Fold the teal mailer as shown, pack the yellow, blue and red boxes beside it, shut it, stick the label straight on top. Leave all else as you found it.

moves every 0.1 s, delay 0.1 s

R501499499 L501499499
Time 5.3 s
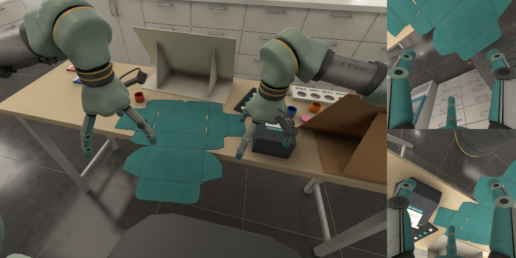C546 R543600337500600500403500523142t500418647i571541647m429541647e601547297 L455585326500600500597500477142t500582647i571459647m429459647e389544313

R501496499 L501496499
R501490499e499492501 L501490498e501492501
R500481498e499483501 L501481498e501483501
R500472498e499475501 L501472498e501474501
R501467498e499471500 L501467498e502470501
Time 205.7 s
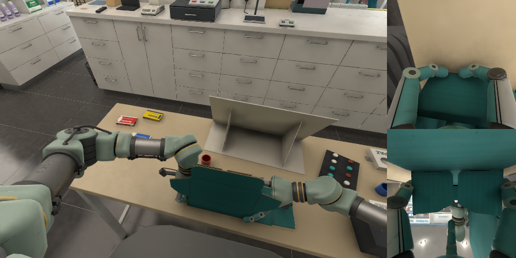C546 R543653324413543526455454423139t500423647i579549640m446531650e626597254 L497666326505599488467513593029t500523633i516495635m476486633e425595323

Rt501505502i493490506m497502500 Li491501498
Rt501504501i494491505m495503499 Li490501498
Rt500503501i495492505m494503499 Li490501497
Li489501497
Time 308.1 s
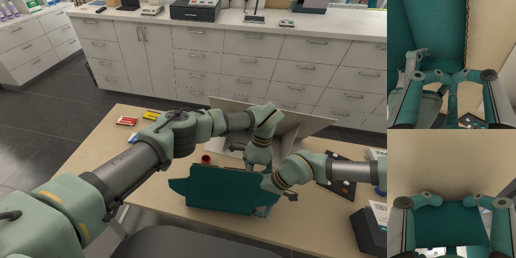C546 R547665319457590498441470425039t500473633i523517632m478513632e617572282 L551651336499597476468522592000t500508628i503495628m492499628e489580321

Ri500497500 Lt500500501i499501500m503503499
L498499498t500504503i504499503m498500502
L498496498
L497492499t500498499i496502496m505504496
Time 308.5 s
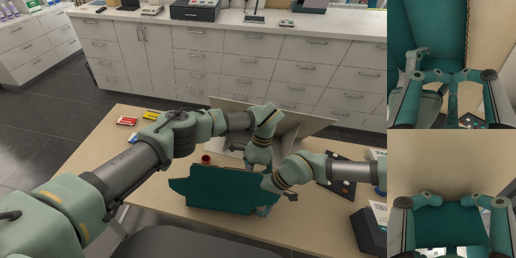C546 R547665319457590498441470425039t500473633i523514633m476514632e617572282 L552651336499597476468522592002t500510629i506495630m491499630e489580321

L497487501t500492495i487508489m513508488
L498481501t500489492i485509486m515509485
L499479501t500494496i491505493m510506491
L499484500t500498499i496503497m506503496
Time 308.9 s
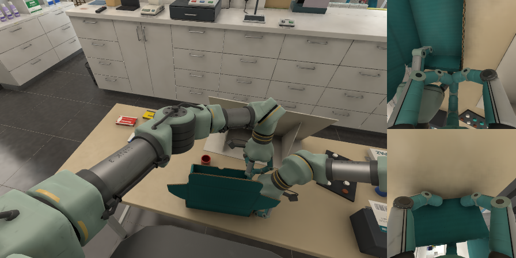C546 R547665319457590498441470425039t500473633i523514633m476514632e616572282 L551646336499597476468523592000t500509628i503496628m492500629e487577323

Lt500502501i502500501m501500500
Lt500503503i504498503m499499502
hold
Lt500501501
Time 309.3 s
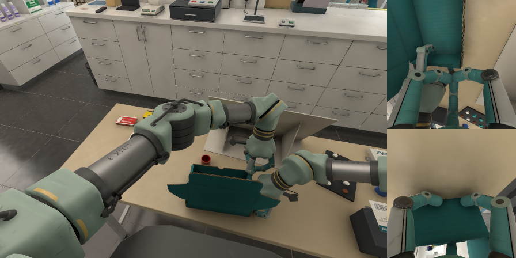C546 R547665319457590498441470425039t500473633i523514633m476514632e616572282 L551644336499597476468523592003t500512631i506495631m491499631e488576323

Lt500494496i493504495m508503494
Lt500487492i486509488m516507487
R498498498 Lt500486491i484510485m518509484
R497498498 L497499499t500492494i490506491m512506490
Lt500496498i495504496m508503495
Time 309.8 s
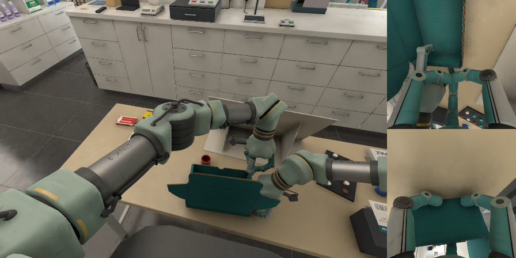C546 R547665319457590498441470425039t500473633i523514633m476514632e616572282 L551644336499597476468523592000t500508629i503496629m493500629e488576323

Lt500500501i500501500m502500499
Lt500502501i503500501m500498501
Li503500501
Lt500501500
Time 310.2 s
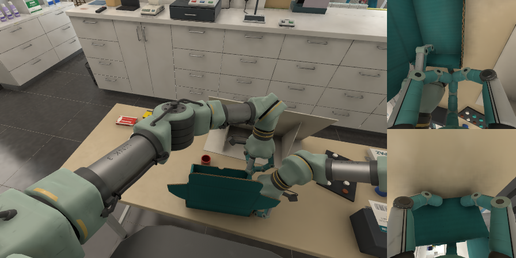C546 R547665319457590498441470425039t500473633i523514633m476514632e616572282 L551644337499597476468523592001t500510631i506496630m492498631e487576323

L491498499499496499500t500503501i502499501m499499501
L478498499497490495500t500512502i510494502m490494502
L464497500495484492500t500520502i518489502m481488502
L456496501494481491500t500520502i519489501m481488501e431524515
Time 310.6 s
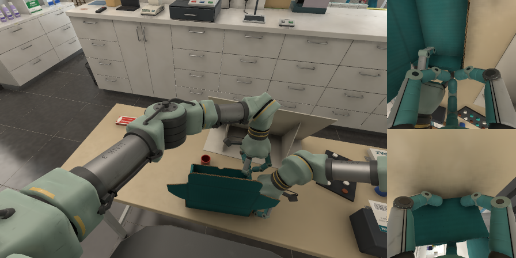C546 R547665319457590498441470425039t500473633i523514633m476514632e616572282 L545644337506596473460527588023t500522633i515491632m483493632e476579327

R498493499 L454494501494481491500t500512501m488492500
R499483499 L455493500494481491500t500504500i506497500
R500474499 L455492499494481490500m499499500
R500470499 L455492499494481490500t500498499
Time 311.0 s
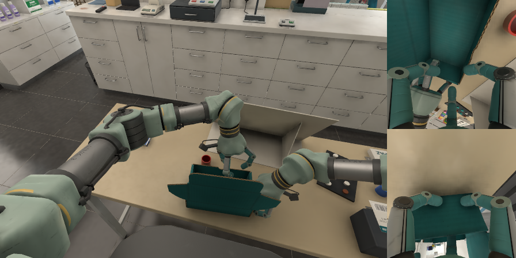C546 R547661319457590498441470425039t500473633i523514633m476514632e618569281 L531642337523593470444538574049t500533633i527484633m472485633e451587329

R500470498 L455493500494481491500i499501500m501500500
R499470499 L455494500494481491500
R499469501 L456496500494481491500t500499500m501500500
R499466503 L458497500494481490500
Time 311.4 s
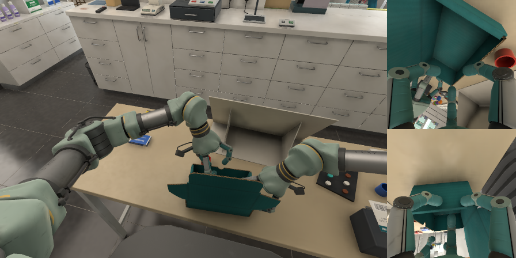C546 R547650319457590498440470425039t500473633i523514633m476514632e620562280 L515640337541587472434550556046t500531633i527485632m472485633e427594324

R500470504 L461499499494481490500t500499500m501500500
L464502499494481491500m501500500
R500493500 L467505499494481491500
L471509499494481491500
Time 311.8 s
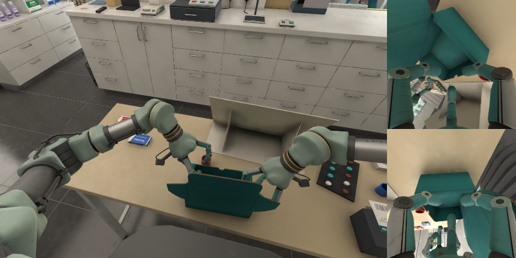C546 R548643320457590498441470425039t500473633i523514633m476514632e621558280 L503640338557579477429561535045t500531633i526485632m473485632e410600313

L474513499494481491500
L479518498494481491500
L485516498495484492500
L492510498
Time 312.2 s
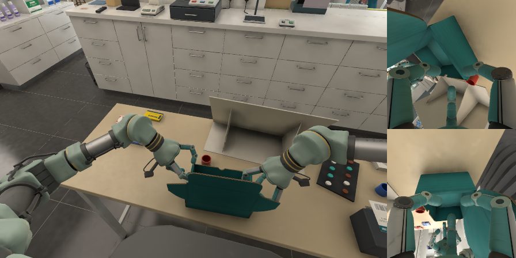C546 R548643320457590498441470425039t500473633i523514633m476514632e621558280 L495646338569571486431571514045t500531633i526485632m473485632e400607301

L497503499499496498500
hold
hold
hold
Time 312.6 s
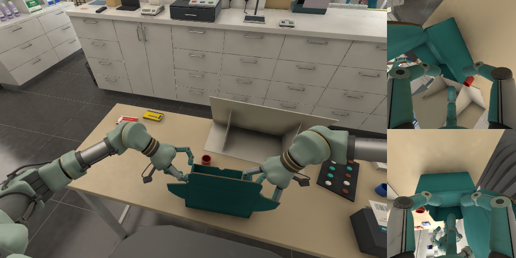C546 R548643320457590498441470425039t500473633i523514633m476514632e621558280 L494647338571569488431572511045t500531633i526485632m473485632e399608299

L500498499
hold
R501499498 L501498499
L502498499
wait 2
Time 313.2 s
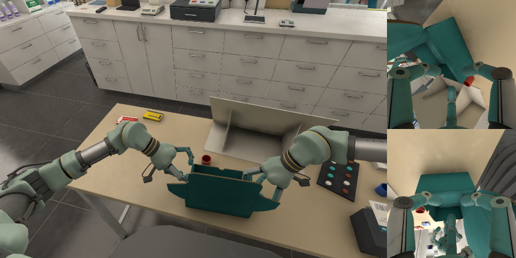C546 R548643320457590498441470425039t500473633i523514633m476514632e621558280 L494647338571569488431572511045t500531633i526485632m473485632e399608299

hold
L501502494
L503506489500501500500
L504509486
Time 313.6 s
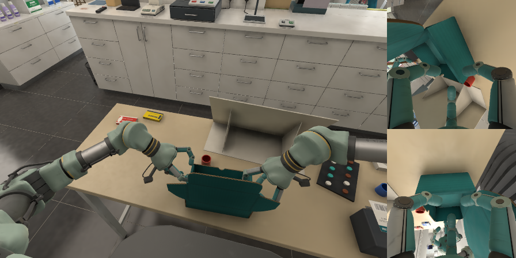C546 R548643320457590498441470425039t500473633i523514633m476514632e621558280 L495648337571569488431572511045t500531633i526485632m473485632e399609298

L505510487500502500500
L503509491
L502509495
L501507498
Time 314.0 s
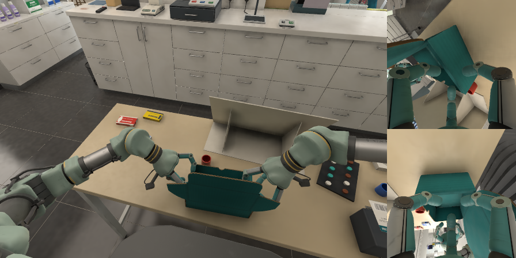C546 R548643320457590498441470425039t500473633i523514633m476514632e621558280 L496651334571569487432572512045t500531633i526485632m473485632e399611297

L501505498
L501504498
L501504498
L502505498
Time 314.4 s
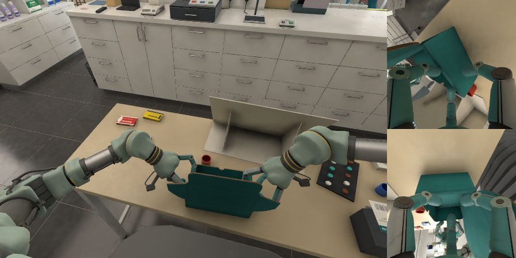C546 R548643320457590498441470425039t500473633i523514633m476514632e621558280 L497653334571569487432572513045t500531633i526484632m474484632e400611297

L502506498
Li500502501
Lm500502501
Li500503501m500503501
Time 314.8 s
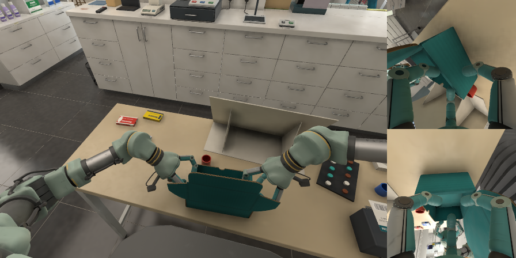C546 R548643320457590498441470425039t500473633i523514633m476514632e621558280 L497654333571569487432572512046t500531633i526484633m474484633e400612297

hold
R500498499
Li500500499m500499500
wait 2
L500495500t500498500i496502500m504502500
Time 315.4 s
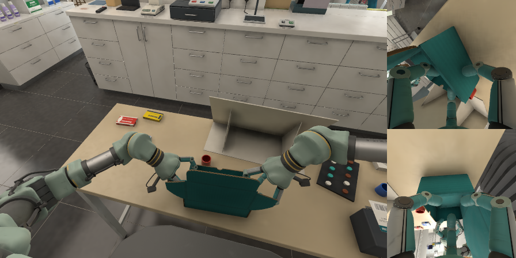C546 R548643320457590498441470425039t500473633i523514633m476514632e621558280 L497655333571569487432572512045t500531633i526485632m474485633e401612297

L500490500t500497500m505503500
L500485500t500495500
L500483499t500495500i496502500m505503500
L500477500t500495500i496502500m505503500
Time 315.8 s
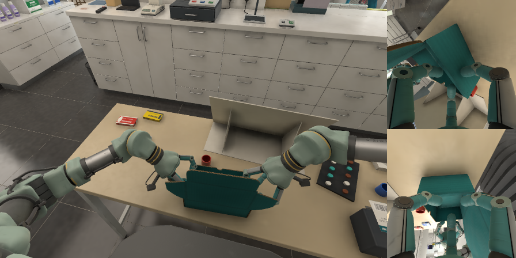C546 R548643320457590498441470425039t500473633i523514633m476514632e621558280 L497651333571570487432572512034t500526633i522488632m479488633e400611297

L501473501501500501500i496502500m505503500
L501478502502500507500t500497500i496502500m505503500
L501488500502500513500t500497500i496502500m505503500
L500495499503500518500t500496500i496502500m505503499
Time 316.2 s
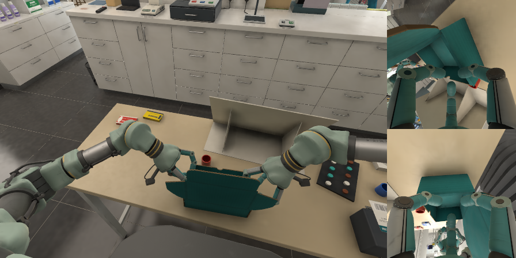C546 R548643320457590498441470425039t500473633i523514633m476514632e621558280 L497644334566575488427567513023t500521633i517490632m485491633e400606302

L500497498503500520500t500496500i496502500m505503499
L500497498504500520500t500496500i496503500m505503500
L500498499504500520500t500495500i496503500
L500498499504500520500t500495500i496503500m504503500
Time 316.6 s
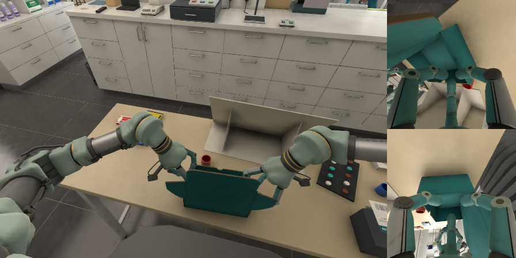C546 R548643320457590498441470425039t500473633i523514633m476514632e621558280 L496644334546588491413547516012t500516633i513493633m491495633e406600311

L500498499504500520500t500495500i496502500m505503500
L500498498504500520500t500495500i495502500m505503500
L500498498504500520500t500495500i495502500
L500498498503500520500t500495500i495503500
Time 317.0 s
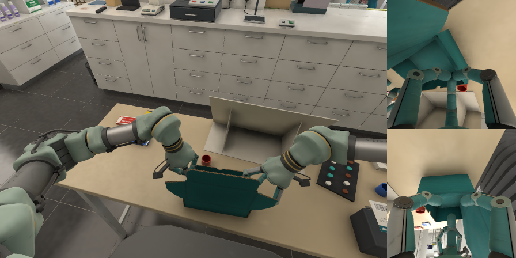C546 R548643320457590498441470425039t500473633i523514633m476514632e621558280 L496644334523597496404523517001t500510633i508495633m495497634e414594319

L500498499503500519500t500494499i495503499m502501499
L500498499502500513500t500497498i496502497m504502497
Lt500497497i495503496m505503496
Lt500497497
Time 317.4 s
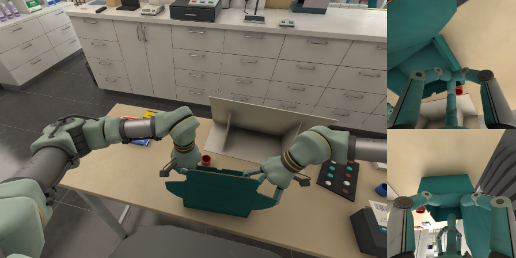C546 R548643320457590498441470425039t500473633i523514633m476514632e621558280 L495644334505600499402506518000t500508633i507496634m494497634e422588325

hold
hold
hold
hold
L500500499
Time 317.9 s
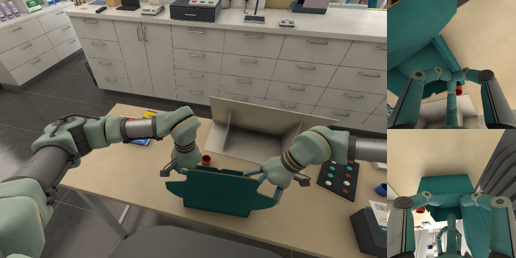C546 R548643320457590498441470425039t500473633i523514633m476514632e621558280 L495644334505600498402506518000t500508633i507496634m494497634e423588325

hold
Lm505502497
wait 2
L500505503496500501500
L501510507492500502500
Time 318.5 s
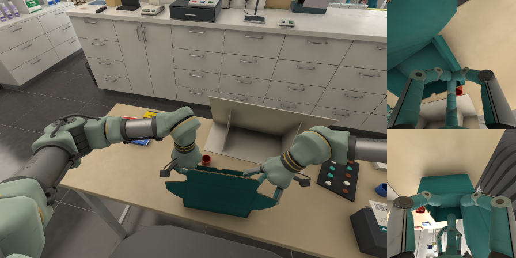C546 R548643320457590498441470425039t500473633i523514633m476514632e621558280 L495644334505600498402506518000t500508633i507496634m495497634e423589325

L501512507492500502500t500498498m504502496
L501510504
L500508500i496502497
L500507499
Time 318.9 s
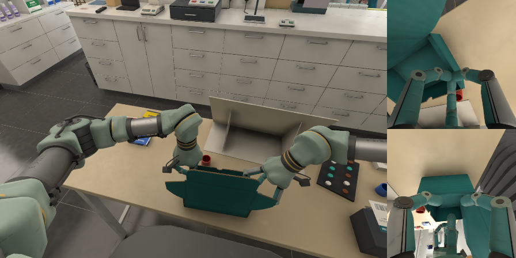C546 R548643320457590498441470425039t500473633i523514633m476514632e621558280 L496649336503599490402505517000t500508633i507496633m494497634e425590325

L499506499
L499505499m504502497
L499505498
L499507498
